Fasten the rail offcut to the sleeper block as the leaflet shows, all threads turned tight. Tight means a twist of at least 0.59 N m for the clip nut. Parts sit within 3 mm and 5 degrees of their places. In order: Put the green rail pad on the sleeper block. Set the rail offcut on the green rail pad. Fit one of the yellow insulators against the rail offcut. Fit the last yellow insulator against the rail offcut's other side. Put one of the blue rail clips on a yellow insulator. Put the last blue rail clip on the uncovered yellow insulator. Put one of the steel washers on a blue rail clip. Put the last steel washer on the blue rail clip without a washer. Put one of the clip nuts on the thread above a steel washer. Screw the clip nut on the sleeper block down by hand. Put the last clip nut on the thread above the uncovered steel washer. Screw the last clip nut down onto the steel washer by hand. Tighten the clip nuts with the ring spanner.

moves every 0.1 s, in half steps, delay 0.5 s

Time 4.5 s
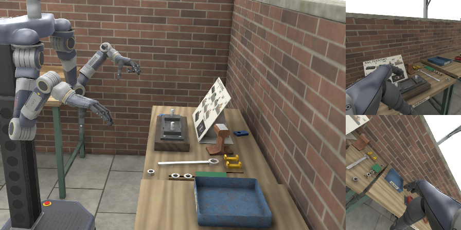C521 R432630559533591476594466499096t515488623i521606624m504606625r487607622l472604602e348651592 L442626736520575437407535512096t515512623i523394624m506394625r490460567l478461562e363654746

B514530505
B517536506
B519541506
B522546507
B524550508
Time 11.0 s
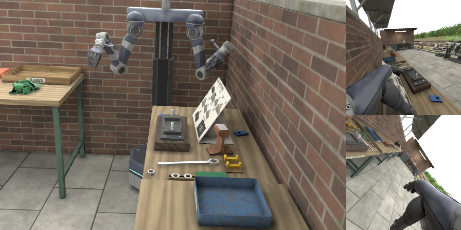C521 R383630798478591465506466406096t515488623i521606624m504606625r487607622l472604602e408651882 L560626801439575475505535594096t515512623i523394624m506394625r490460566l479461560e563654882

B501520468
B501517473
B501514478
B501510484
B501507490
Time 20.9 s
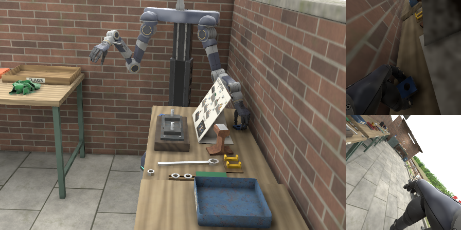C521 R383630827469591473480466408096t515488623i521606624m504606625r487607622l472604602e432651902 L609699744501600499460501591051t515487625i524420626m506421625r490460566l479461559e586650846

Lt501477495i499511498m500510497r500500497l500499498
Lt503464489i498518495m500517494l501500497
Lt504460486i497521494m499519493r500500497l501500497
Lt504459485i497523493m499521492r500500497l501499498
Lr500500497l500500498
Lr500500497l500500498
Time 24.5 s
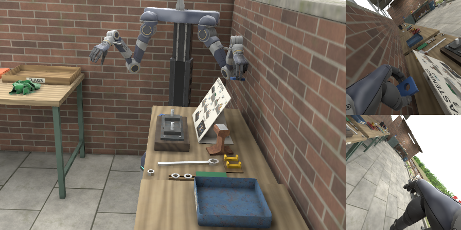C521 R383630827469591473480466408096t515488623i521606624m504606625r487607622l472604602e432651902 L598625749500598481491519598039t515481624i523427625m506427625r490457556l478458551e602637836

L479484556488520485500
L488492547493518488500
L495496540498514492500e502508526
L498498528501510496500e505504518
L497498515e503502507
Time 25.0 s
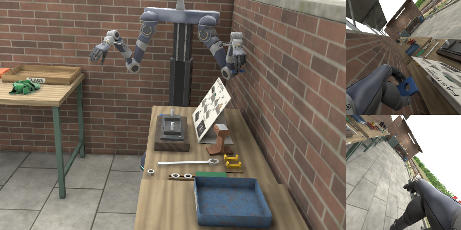C521 R383630827469591473480466408096t515488623i521606624m504606625r487607622l472604602e432651902 L598616760510594467513531594039t515481624i523428625m506427625r490457556l478458551e603639842

hold
hold
hold
hold
hold
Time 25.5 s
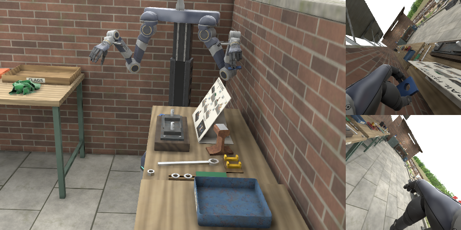C521 R383630827469591473480466408096t515488623i521606624m504606625r487607622l472604602e432651902 L595615770513591461528534590039t515481625i523428625m506428625r490457556l478458551e601643849

L501496503498500499500 B500497505
B499492512
B499486521
B499480530
B499475538
B499470545
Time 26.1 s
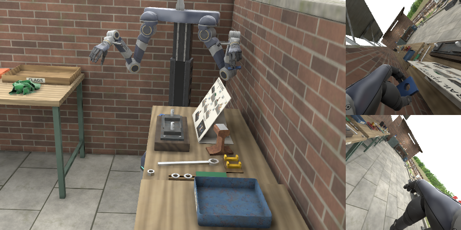C521 R383630827469591473480466408096t515488623i521606624m504606625r487607622l472604602e432651902 L595615770513591462528534590039t515481625i523428625m506428625r490457556l478458551e602643850

B499465552
B499461559
B499458565
B499455569
B499452573
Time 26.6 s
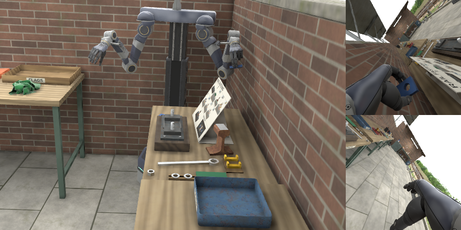C521 R382630817472591470489466407096t515488623i521606624m504606625r487607622l472604602e424651897 L599615780517591463519534592039t515481625i523428625m506428625r490457556l478458551e597643860

B500450576
B500449578
B500448580
B500448580
B500448579
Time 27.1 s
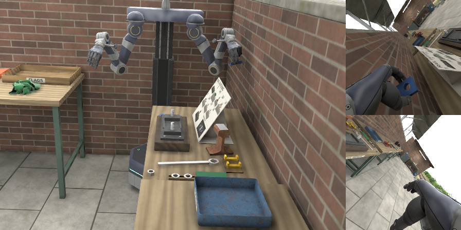C521 R384630791481591464513466407096t515488623i521606624m504606625r487607622l472604602e402651876 L603615811526591468495534594039t515481625i523428625m506428625r490457556l478458551e578643891

B499449577
B499451575
B500454571
B500457566
B499460561
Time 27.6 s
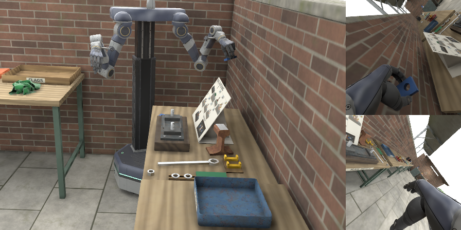C521 R394630764491591460538466414096t515488623i521606624m504606625r487607622l472604602e389651853 L598615843534591477469534589039t515481625i523428625m506428625r490457556l478458551e556643911

B499464556
B499468549
B499473541
B499478533
B499484525
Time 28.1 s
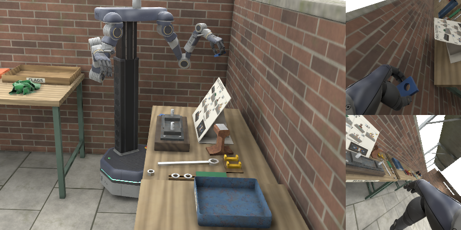C521 R410630740503591459561466428096t515488623i521606624m504606625r487607622l472604602e381651825 L585615873539591487446534577039t515481625i523428625m506428625r490457556l478458551e525643927

B499490516
B499495508
Lt503459485i498522494m500520493 B500497503
B501494504
B503489507
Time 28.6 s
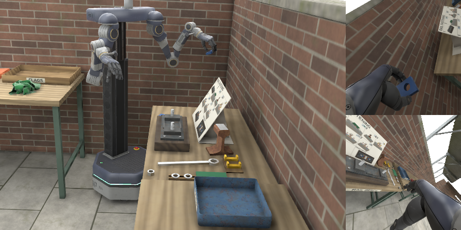C521 R424630727510591460572466440096t515488623i521606624m504606625r487607622l472604602e380651806 L572615890541591494433534566039t515481625i523428625m506428625r490457556l478458551e504643932

B504483511
B505477515
B506471519
B507467522
B508463525
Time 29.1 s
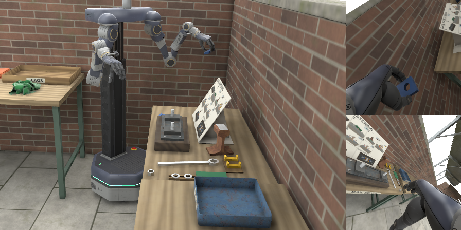C521 R428629726512591461575466443096t515488623i521606624m504606625r487607622l472604602e380651802 L570615893541591496430534563039t515481625i524428625m507427625r490457556l478458551e499643933

B509458528
B511454531
B512450534
B513446536
B513443538
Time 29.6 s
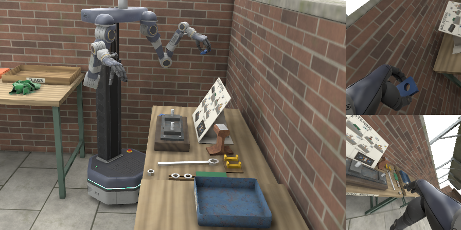C521 R431630714514591461578466448096t515488623i521606624m504606625r487607622l472604602e379651787 L562615890541591498427534559039t515481625i524428625m507427625r490457556l478458551e490643925

B514440540
B515437542
B516435544
B517433545
B517432546
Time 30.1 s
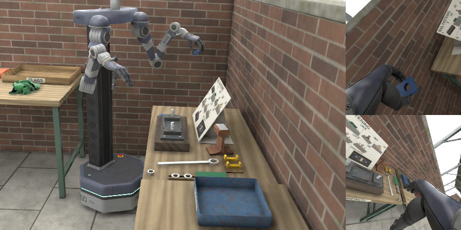C521 R440630692519591463584466458096t515488623i521606624m504606625r487607622l472604602e378651758 L548615883541591503420534549039t515481625i524428625m507427625r490457556l478458551e472643909

B517431547
B517430548
B518430547
B517430547
B517431547
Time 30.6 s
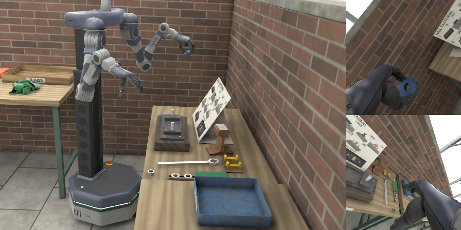C521 R455630665524591467590466472096t515488623i521606624m504606625r487607622l472604602e384651720 L530615871540591510413534535039t515481625i524428625m507427625r490457556l478458551e451643884

B517432546
B517433545
Lt505459484m498521492 B516435544
L497498501 B515438542
B514440540
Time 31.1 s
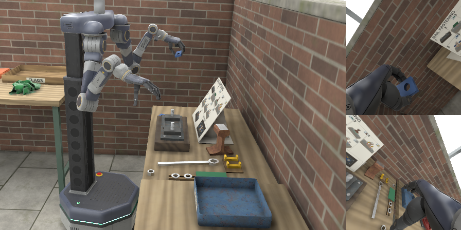C521 R477630638530591472593466489096t515488623i521606624m504606625r487607622l472604602e397651680 L513615855537591517408534519039t515481625i524428625m507427625r490457556l478458551e433643853

B513443538
B512446536
B512450534
B511454531
B509459528
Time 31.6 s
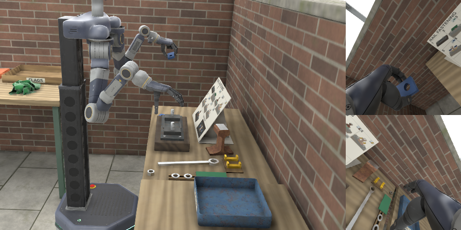C521 R502630617534591478594466505096t515488623i521606624m504606625r487607622l472604602e416651645 L500615837534591524406534503039t516481625i524428626m505428625r490457556l478458551e421643822

Lt502459485m500519493 B508463525
B507468521
B506473518
B505478515
B504483511
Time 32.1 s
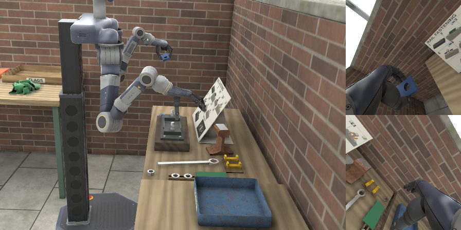C521 R524630604537591483592466518096t515488623i521606624m504606625r487607622l472604602e435651619 L492615821530591528407534490039t516481624i523427626m505428625r490457556l478458551e416643795

B502489507
B501494504
hold
hold
hold
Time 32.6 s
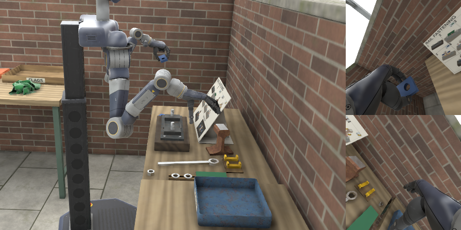C521 R538630598538591486591466525096t515488623i521606624m504606625r487607622l472604602e448651606 L489615812528591530408534482039t516481624i523427626m505428625r490457556l478458551e415643780

hold
hold
Lt501459485
hold
hold
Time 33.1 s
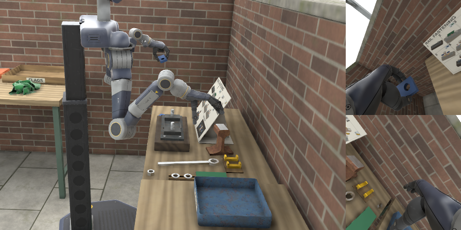C521 R540630597539591486590466527096t515488623i521606624m504606625r487607622l472604602e450651603 L488615810527591531408534481039t516481624i523427626m505428625r490457556l478458551e415643777

hold
Ri499500500m500493500r500499500
Ri497500500m500467494r500480501l501492504
Ri495500500m501445473r501448487l503463506
Ri495500500m502450457r502438457l507439486
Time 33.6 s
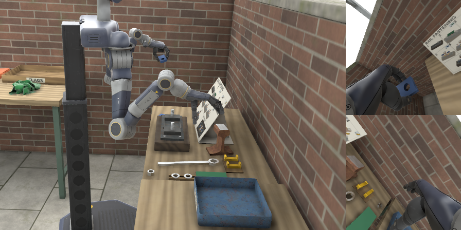C521 R540630597539591486590466527096t515488623i521606624m504606625r487607622l472604602e450651603 L488615810527591531408534481039t514481624i523428626m505427626r490457556l478458551e415643777

Rm502473461r502459447l506448460
Rl504474456
Rm500497492r501499488l500497475
Rm500500495r501500498l501500492
Rr500500498l501500498
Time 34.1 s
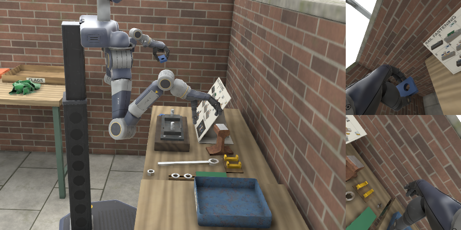C521 R540630597539591486590466527079t515488623i517605624m505559609r488566616l474578609e450651603 L488615810527591531408534481039t514481624i523428626m505427626r490457556l478458551e415643777

Rr500501496l500500496
Rr500500498l500500498
Rr500500499l500500498 Lt504459485m500521492
Rl500500499
hold
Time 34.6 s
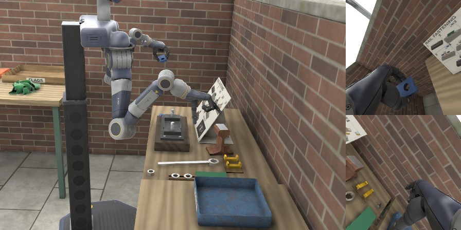C521 R540630597539591486590466527071t515488623i515605624m506543576r490540569l479539564e450651603 L488615810527591531408534481039t514481624i523428626m505427626r490457556l478458551e415643777

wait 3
R498482499499494502500t500501501i500495502
R499462497497486505500t500506502i500490503m500500499r500500499l500500499
R504438493495478511500t500503501i500497501
R510426492493470514500t500504501i500496501
R521446490493464514500t500501500i500503499
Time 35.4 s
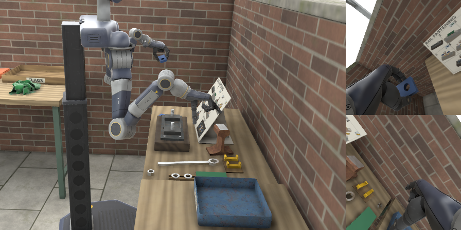C521 R540630597539591486590466527072t515488623i515605624m506544575r490540567l479539560e450651603 L488615810527591531408534481039t514481624i523428626m505427626r490457556l478458551e415643777

R529486486493462514500m500500501
R527534485494464516500
R519572489494466516500
R513590492494466513500e494510508
R509592494497464512500e494510508
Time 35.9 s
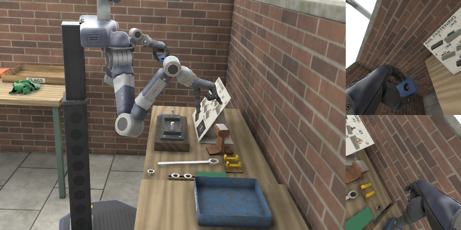C521 R543616596532594489584477549063t515493624i515598626m506544574r490540566l478539559e463635583 L488615810527591531408534481039t514481624i523428626m505427626r490457556l478458551e415643777

R507592493497466512500e500506507
R508592496498466511500
R505592496499464512500
R504592498499464512500
R504590498498466511500
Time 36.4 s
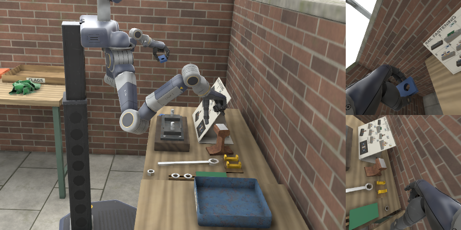C521 R549634593521598494564491576065t515492624i515601625m506544575r490540566l478539559e465634582 L488615810527591531408534481039t514481624i523428626m505427626r490457556l478458551e415643777

R502590497501466510500
R501590498501464510500
R501590498501464510500
R499582497502468508500 Lt505459485
R499570497503472507500
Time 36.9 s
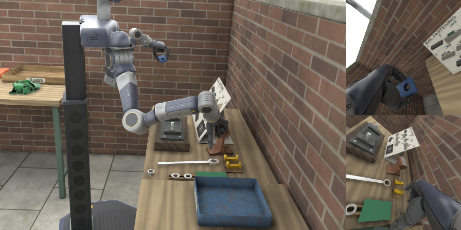C521 R550658592512599498539497592065t515492624i515601625m506544575r490540566l478539559e468634584 L488615810527591531408534481039t514481624i523428626m505427626r490457556l478458551e415643777

R498548499501480506500
R498526499499490502500
R498512499500496500500
hold
hold
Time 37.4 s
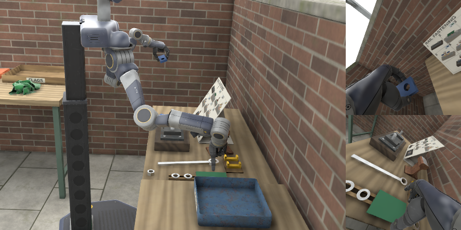C521 R551682592502600502508498600065t515492624i515601625m506544575r490540566l478539559e478630586 L488615810527591531408534481039t515481624i523428626m505428626r490457556l478458551e415643777

hold
hold
hold
hold
R496506499
R496516499
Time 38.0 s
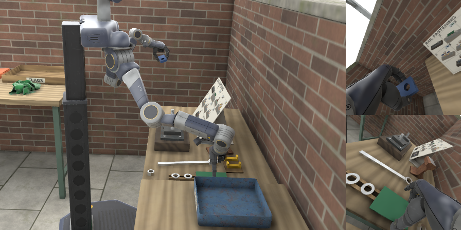C521 R551688592500600502500498600065t515492624i515601625m506544575r490540566l478539559e484627587 L488615810527591531408534481039t515481624i523428626m505428626r490457556l478458551e415643777

R494526501
R497532501
R497532501
R497526501498500499500
R497516501
R498508499
R498504499
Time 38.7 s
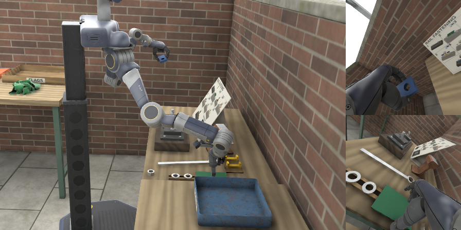C521 R550694592500600502500498600065t515492624i515601625m506544575r490540566l478539559e484628589 L488615810527591531408534481039t515481624i523428626m505428626r490457556l478458551e415643777

hold
Lt502459485
hold
Rt500505500i500494500
Rt500506500
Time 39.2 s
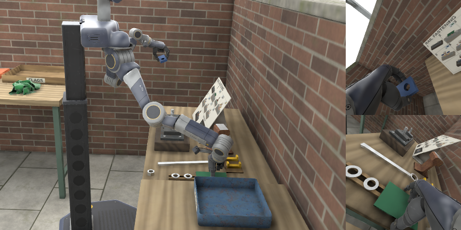C521 R550698592500600502500498600065t515492624i515601625m506544575r490540566l478539559e486628590 L488615810527591531408534481039t515481624i523428626m505428626r490457556l478458551e415643777

Rt500505500i500494500
Rt500505500i500494500
Rt500505500i500494500
Rt500506500i500494500
Rt500508501i500492501m500500499
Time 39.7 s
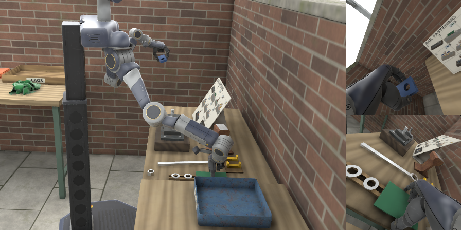C521 R550698592500600502500498600060t515495624i515597625m506544575r490540566l478539559e486628590 L488615810527591531408534481039t514481624i523428626m505428626r490457556l478458551e415643777

Rt500517501i501484501m500500497r500500498l501501498
Rt500524500i501477500r500500497
Rm500500497r500500497l501501497
Rt501524499i501477499m500500497r500500497
Rm500500497r500500497l500500498
Rm500500497r500500497l500500498
hold
Rm500500497r500501497l500501498
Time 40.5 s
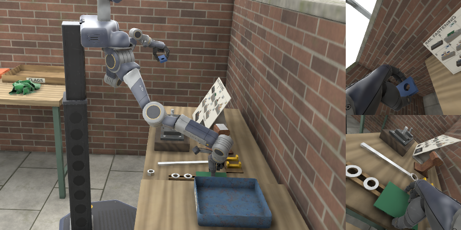C521 R550698592500600502500498600051t515501625i515591625m506544572r490540564l479540558e486628590 L488615810527591531408534481039t514481624i523428626m505428626r490457556l478458551e415643777

Re503504507
Rm500500497l500501498e507508514
hold
Rm500501497r499501499l500501498e507506514
hold
hold
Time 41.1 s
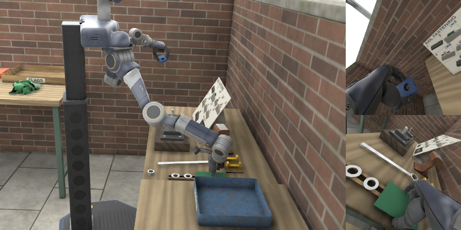C521 R550698592500600502500498600050t515502624i514591625m506544567r490540559l479540554e486628590 L488615810527591531408534481039t514481624i523428626m505428626r490457556l478458551e415643777

Rr500501499
hold
hold
R498492499
R497482501
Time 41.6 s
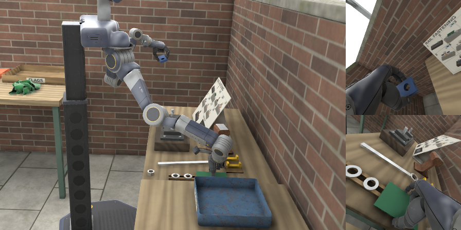C521 R550698592500600502500498600051t515502624i514591625m506545563r490541557l478542551e487630593 L488615810527591531408534481039t514481624i523428626m505428626r490457556l478458551e415643777

R497462501498502499500
R496444502498504496500
R498424506498510489500
R498410511497516483500
R497398519495522479500
R499390531493526474500
R499390540497528472500
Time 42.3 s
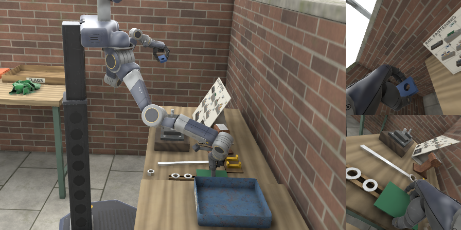C521 R550694592501600501501499600051t515502624i514591625m506545563r490542556l478542551e485631593 L488615810527591531408534481039t514481624i523428626m505428626r490457556l478458551e415643777

R499394552503528471500
R499400562506526473500e479524524
R496408570510526475500e484520523
R492416579515526481500
R491424588518524488500
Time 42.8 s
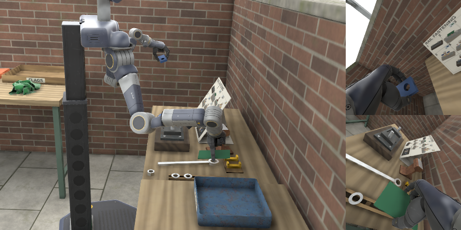C521 R551666597520598494521502598051t515502624i514591625m506545563r490542556l478542551e471642596 L488615810527591531408534481039t514481624i523428626m505428626r490457556l478458551e415643777

R487436595521524495500
R482446599524524497500
R477456603524524500500t499523499i502476499r500501500
R470466605525524502500
R463478605527524503500
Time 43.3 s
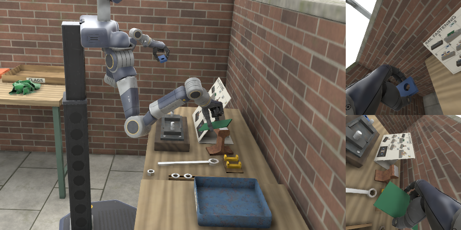C521 R551642614539592494542488590051t515502624i514591625m506545563r490542556l478542551e467647602 L488615810527591531408534481039t514481624i523428626m505428626r490457556l478458551e415643777

R458490605525524505500
R454500604524522507500t502523500
R449508601524522507500
R445520596522524510500
R442530593523524513500
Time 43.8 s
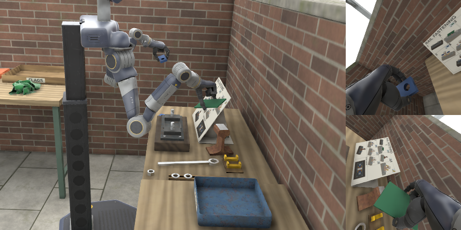C521 R546628643540592504561470573051t514502624i515591625m506545563r490543556l478542551e468650611 L488615810527591531408534481039t514481624i523428626m505428626r490457556l478458551e415643777

R441540588518524517500
R441550581512526522500
R442562572505526525500
R445572564499526526500
R450580556495528525500e537494510
